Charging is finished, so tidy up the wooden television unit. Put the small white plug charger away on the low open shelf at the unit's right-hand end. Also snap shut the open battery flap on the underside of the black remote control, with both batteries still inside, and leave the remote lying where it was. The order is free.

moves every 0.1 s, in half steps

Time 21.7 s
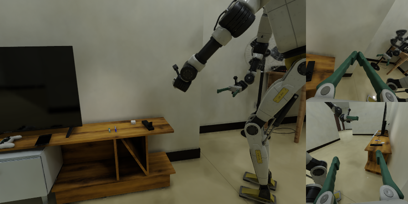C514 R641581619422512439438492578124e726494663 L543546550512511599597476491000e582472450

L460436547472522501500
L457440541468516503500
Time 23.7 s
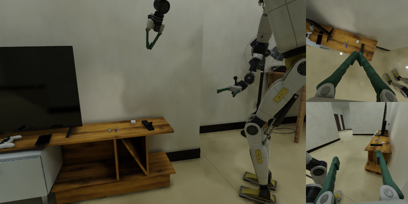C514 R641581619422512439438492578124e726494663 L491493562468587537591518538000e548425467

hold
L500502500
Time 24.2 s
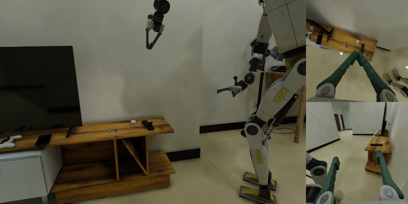C514 R641581619422512439438492578124e727494663 L491493562468587537591517538000e548425468

hold
R500502500 L500504500
R501508498e500506500 L502510501
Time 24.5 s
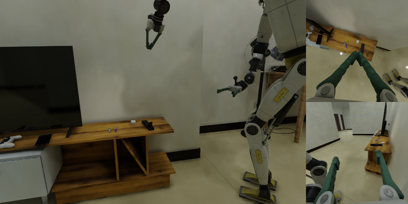C514 R641581619422512439438492578124e726494663 L491493562468587537591517538000e548425468

R504516498e499514504 L502518501e497520500
R505522496498500499500e500522507 L501524498e496530499
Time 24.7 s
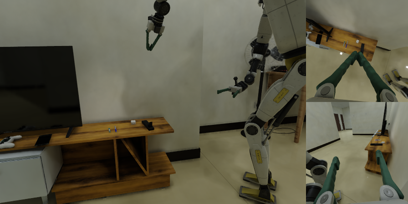C514 R641583619422512439438492578124e726495663 L491495562468587537591517538000e547427468

R501526498e499526512 L501528498500500500500e494536498
R501530498e499532512 L500534500e493542500
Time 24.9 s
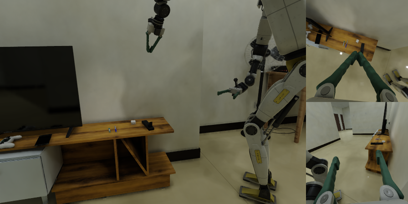C514 R641585618422512439438493578124e726498664 L491498562468587537591517538000e547431467

R503536500e500538513 L498538499498500499500e492548501
R499542502e497542510 L498540499e493550500
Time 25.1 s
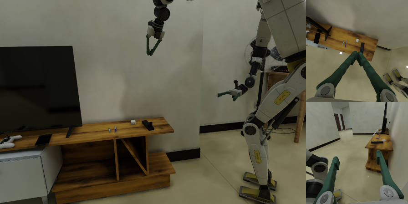C514 R642589618422512439438493578124e726503665 L491503562468587537591517538000e546437467

R500548500e495546504 L500546500e494554498
R500550500e492548497 L500550500e497556498
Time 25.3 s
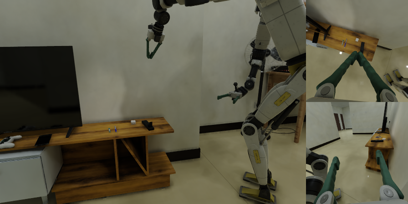C514 R642596618422512439438493578124e726508665 L491509562469588537591517537000e545443467

R500544500e495544504 L500544500e497550498
R497540500e498540509 L500540500e497546498
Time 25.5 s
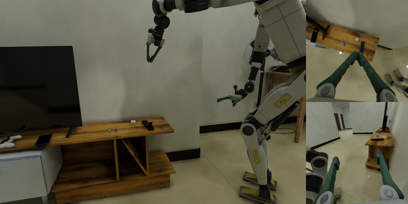C514 R642601618422512439438493578124e725513665 L492514562469588537591517537000e545449467

R499542502e498540506 L499540502e497548498
R499542502e496540505 L499540502e497548498
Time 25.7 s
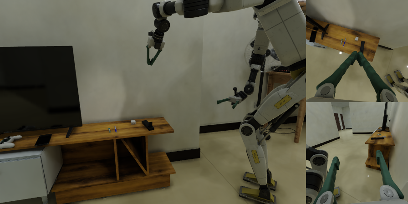C514 R642605618422512439438493578124e725518666 L492518562469588537591517537000e544454467

R500540500e498540506 L500540500e497546498
R499540502e498540506 L500540500e497544498
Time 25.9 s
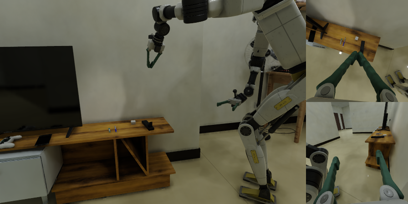C514 R642609618422512439438493578124e724522666 L491522562469588537591517538000e544459467

R499540502e498540503 L500540500e498546499
R498538499e498538503 L499538502e498544499
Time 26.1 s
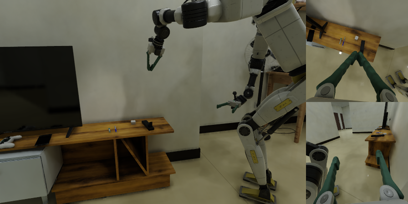C514 R642615618422512439438493578124e724527667 L491528562468587537591517537000e544464467

R498540499e497538500 L500540500e498542499
R500540500e497538500 L500538500e500542497
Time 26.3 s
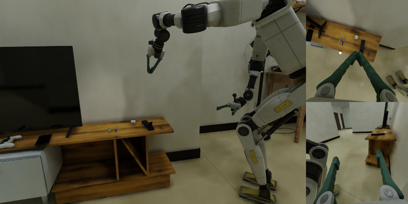C514 R641620618422512439438493578124e724531667 L491532562469588537591517537000e543469467

R500538500e496538502 L500538500e500542497
R499538502e498536503 L500538500e498542499
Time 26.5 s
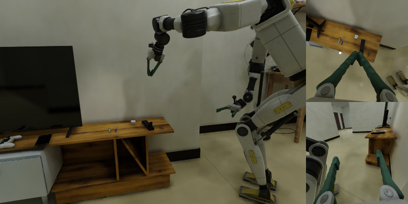C514 R641623618422512439438493578124e723536667 L491536562469587537591517537000e543474467

R500538500e498536503 L499538502e498540499
R500542500e496540499 L499542502e500542497
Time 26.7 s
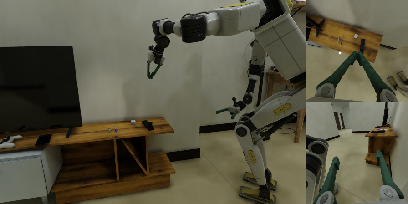C514 R641627618422512439438493578124e723540667 L491540562469588537591517537000e543478467

R500542500e496540499 L500542500e498544496
R500540500e498538503 L500540500e498542496
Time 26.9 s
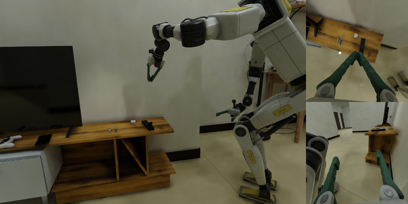C514 R641633618422512439438493578124e723544667 L491546562469587537591517537000e542483467

R499542502e496540502 L500542500e498544496
R499542502e496540502 L500540500e498544496
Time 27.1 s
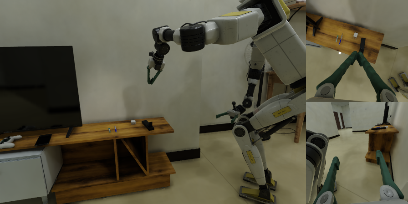C514 R641638618422512439438493578124e722549667 L491550562468587537591517538000e542488467

R500542500e497540500 L500542500500500500500e498546496
R500542500e498540503 L499540502e497544498
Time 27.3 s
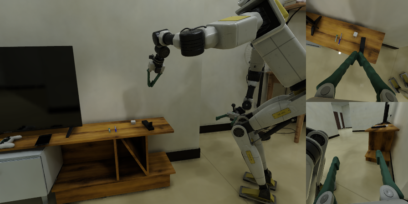C514 R641642618422512439438493578124e722553667 L491555562468587537591517538000e542493467

R500542500e496542505 L500544500e497546498
R500544500e496542505 L500544500e497546498
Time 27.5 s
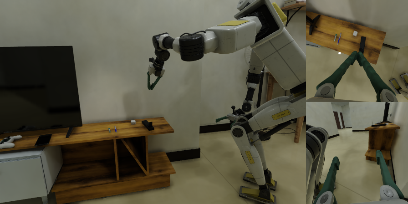C514 R641647618422512439438493578124e721558667 L491560562468587537591517538000e541498466

R499544502e496542505 L500544500e497546498
R499542502e495542506 L499542502e496546499
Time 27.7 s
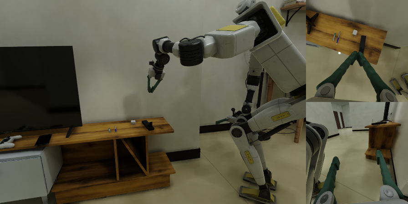C514 R641652618422512439438493578124e721563668 L491565562468587537591517537000e541503466

R500540500e497540508 L499540502e496546499
R500540500e497540508 L499540502e496546499
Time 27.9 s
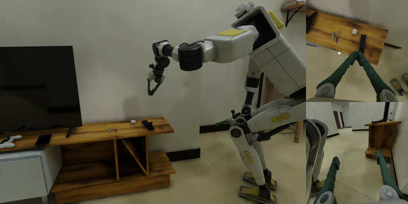C514 R641656618422512439438493578124e721568669 L491569562468587537591517538000e540508466

R500540500e498540509 L500540500e494544498
R500542500e497542510 L500540500e495546496
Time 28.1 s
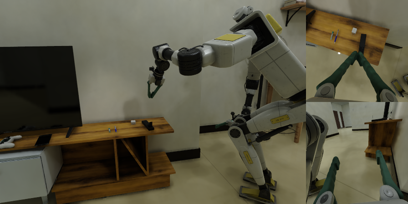C514 R641661619422512439438493578124e720572670 L491574562469587537591517538000e539513466

R500540500e496542512 L498540499e494548498
R500540500e497542510 L500542500500500500500e494548498
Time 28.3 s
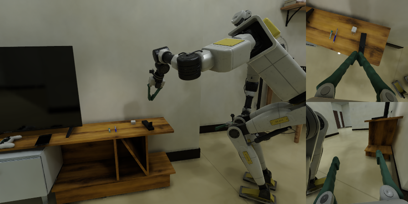C514 R641665619422512439438493578124e720577671 L491577562468587537591517538000e539519466

R499542502e497542510 L500540500e494546498
R499542502e497542510 L500538500e494548498
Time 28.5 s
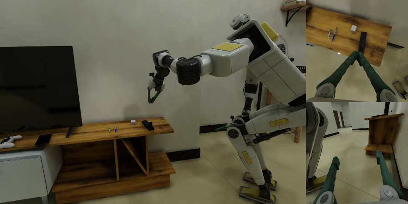C514 R641669619422512439438493578124e720582672 L491582562468587537591517538000e538524466

R500540500e496542512 L499538502e493548500
R499536502e497540515 L500538500500500500500e493546500
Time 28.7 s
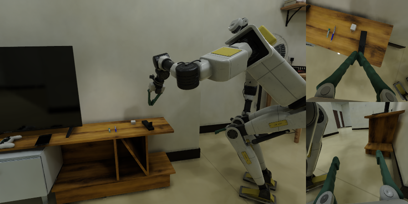C514 R641674619422512439438493578124e719586673 L491586562468587537591517538000e537529466

R497530500e499536519 L500532500e493544500
R500526500e501530523 L500524500e492540501
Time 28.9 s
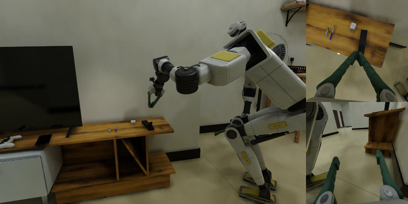C514 R641678619422512439438493578124e719590675 L491591562468587537591517538000e536534466

R500520500502500501500e501524516 L500518500e494530501
R499512502e499514504 L500512500e497518500
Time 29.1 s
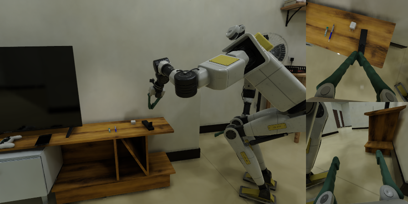C514 R641680619422512439438492578124e719593677 L491592562468587537591517538000e536538466

Re498506499 Le500510500
R500504500 L500502500500500500500
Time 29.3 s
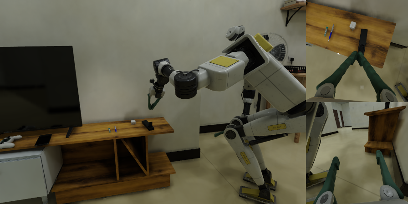C514 R641681619422512439438492578124e719594678 L491593562468587537591517538000e536539466

hold
hold
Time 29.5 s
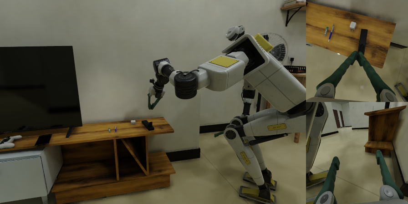C514 R640681619422512439438492578124e719594677 L491593562468587537591517538000e536539466

hold
hold
R501506498e502506501 L500510500e500512500
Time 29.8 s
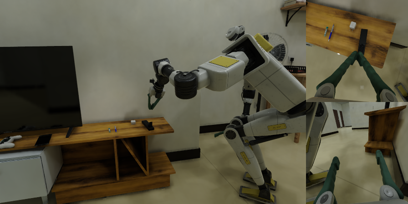C514 R640681619422512439438492578124e719594677 L491593562468587537591517538000e536539466

R501522498e500520503 L500524500e498532503
R503538500e498536503 L500542500e496552505
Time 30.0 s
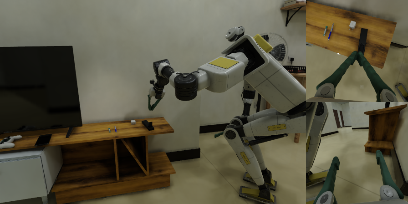C514 R641683619422512439438492578124e719596677 L491596562468587537591517538000e535542467

R500546500e494546501 L499548502e496558505
R499548502e494546498 L500548500e496556502
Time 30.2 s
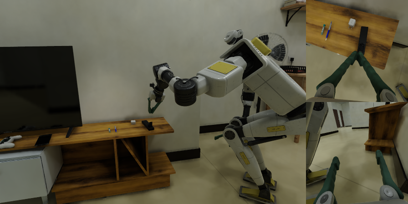C514 R641689619422512439438492578124e718601677 L491601562468587537591517538000e535549467

R499544502e494542501 L500542500e497548500
R498534499e498536509 L500532500e493538500
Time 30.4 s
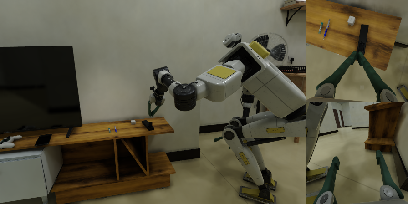C514 R641694619422512439438492578124e718606677 L491606562468587537591517538000e535554467

R497520500e500524517 L500518500e493526500
hold
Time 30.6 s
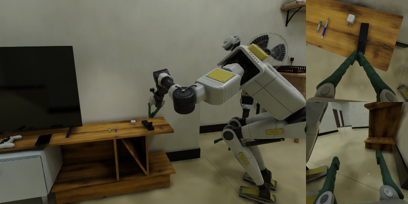C514 R640696619422512439438492578124e718609679 L491609562468587538591517538000e534557467

L500498500
hold
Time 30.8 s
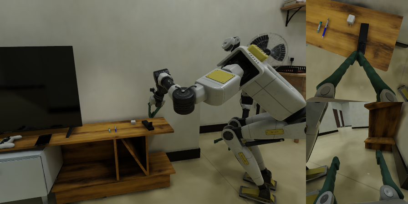C514 R640696619422512439438492578124e718609680 L491608562468587538591517538000e534557467

L500502500
hold
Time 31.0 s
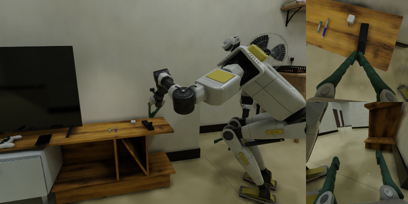C514 R640696619422512439438492578124e718609679 L491608562468587537591517538000e534557467

L502516497
L508538493500502500500e512496477
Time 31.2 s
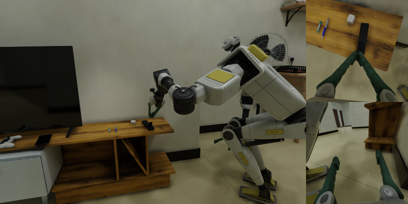C514 R640696619422512439438492578124e718609679 L491609562468587537591517538000e534558467

L506550495e511490476
L503550500497500500500e503494490
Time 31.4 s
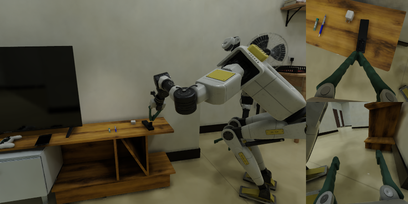C514 R640696619422512439438492578124e718609679 L492615561468587537591517537000e535557464

R500500500 L498542509e497502508
L493526520498500499500
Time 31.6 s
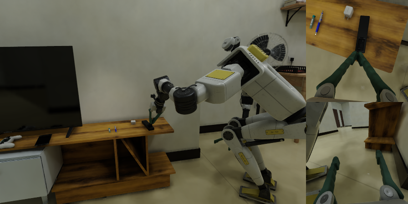C514 R640696619422512439438492578124e718609680 L492619561468588536591518537000e535557465

L489514524498500499500
L487510530e481498536
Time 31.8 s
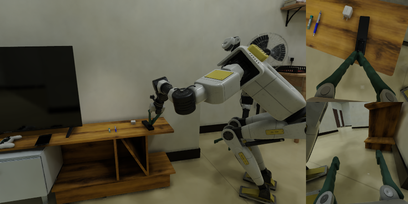C514 R640696619422512439438492578124e718609679 L491621565469588536591517537000e534558468

L488508533497500500500e477488535
L487508535496500499500e476488539
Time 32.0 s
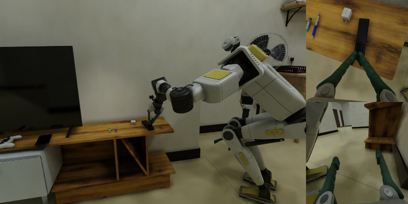C514 R640696619422512439438492578124e718609680 L490622567469588535591518537000e531557472

L486512532495498496500e478494546
L486514532492498497500e479496549
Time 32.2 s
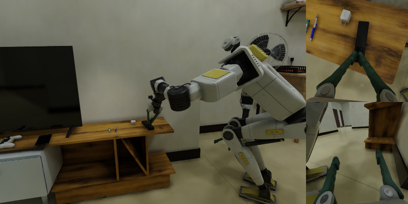C514 R640696619422512439438492578124e718609679 L488624572470590533591517537000e529556477

L489516529494498498500e480490547
L490514527494498498500e483492540
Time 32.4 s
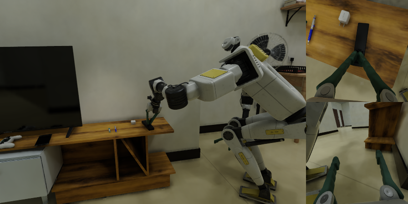C514 R640696619422512439438492578124e718609679 L487625575470590531591517537000e526555482

L491510518
hold
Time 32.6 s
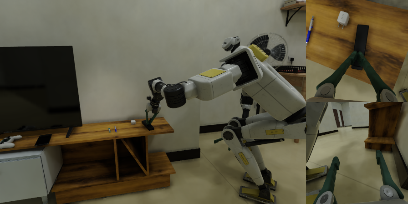C514 R640696619422512439438492578124e718609679 L486626578471591529591517537000e525555486

hold
hold
